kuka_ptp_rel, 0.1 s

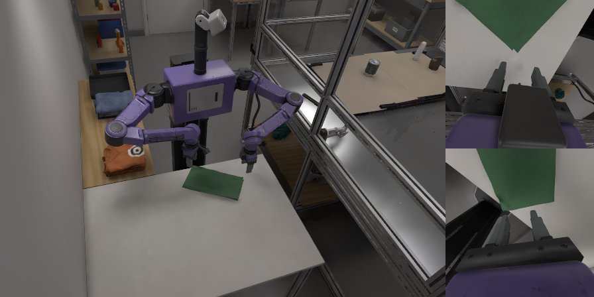R joints 85 55 78 141 48 97 11, 297 -133 108, -4 3 -100, 73 -69 -5, 44. L joints 78 46 86 117 -70 -101 8, 410 134 86, -4 1 -100, -100 8 4, 56. Torso joints 756. Base. Camera 1357 -528 1329, -63 34 -70, 41 91 7

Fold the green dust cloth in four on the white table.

R: PTP_REL {A1 0.83, A2 0.81, A3 0.04, A4 -0.73, A5 0.08, A6 0.41, A7 -0.46}
R: GRIP(44.2)
L: PTP_REL {A1 0.34, A2 0.25, A3 -0.20, A4 -0.18, A5 -0.85, A6 0.85, A7 1.89}
